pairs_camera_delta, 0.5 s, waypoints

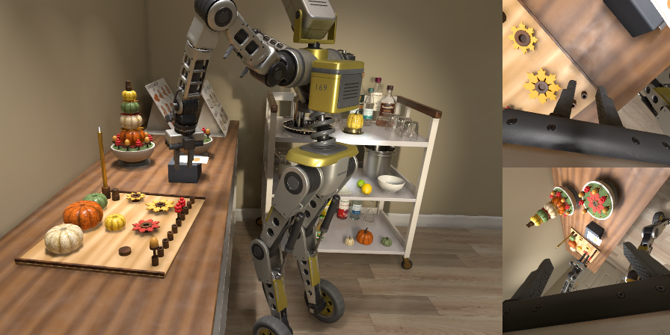R -81 -481 1695, -47 80 -37, 62 60 51, 110. L -220 -8 1161, -13 86 49, 86 -15 49, 32. Base. Camera 520, 4 -94 -34

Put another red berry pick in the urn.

R: position x=+0 y=+0 z=+0 | L: position x=+19 y=+73 z=-135 rotation rx=+0.1 ry=+0.6 rz=+0.3 grip=-3 | base forward=+0 left=+0 turn_left=+0.0
